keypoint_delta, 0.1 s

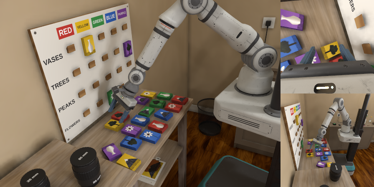R -169 579 878, -53 84 -5, -63 -36 69, 72. Camera 1436, -4 47 88, 100 9 0

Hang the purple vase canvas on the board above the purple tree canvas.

R491498482527506504505509482
